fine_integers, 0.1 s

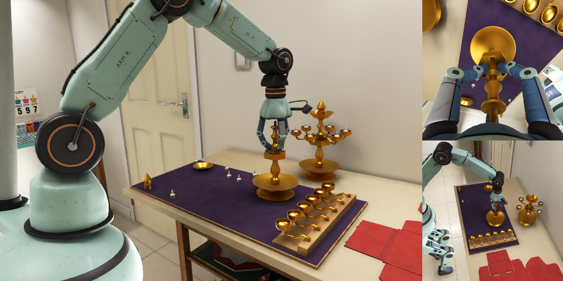R 486 -206 170, 0 0 -100, -97 23 0, 19, tips 0 -17 144, 16 8 145, -17 8 145. Base. Camera -299 -571 418, 76 60 -25, 60 -79 -6
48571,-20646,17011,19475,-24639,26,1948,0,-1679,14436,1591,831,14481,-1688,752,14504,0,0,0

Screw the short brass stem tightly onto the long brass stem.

48567,-20642,17015,19476,-24640,33,479,0,720,12946,-2000,-436,11882,1746,-1009,11805,12,-6,-1
